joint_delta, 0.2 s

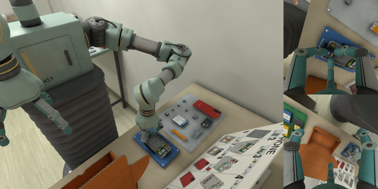R joints 151 27 -126 131 -66 71 145, 312 -120 299, 0 0 -100, 0 100 0, 142, tips 0 -82 147, 71 41 147, -71 41 147. L joints 69 44 -85 123 -144 110 104, 390 180 22, 0 0 -100, 50 87 0, 18, tips 0 18 132, 14 -8 132, -15 -8 132. Torso joints 399. Base. Camera 684 -86 608, -57 48 -66, 67 75 -4

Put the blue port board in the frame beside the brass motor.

L493498496498494494500485t500497498i498502498m504502498 B500500500
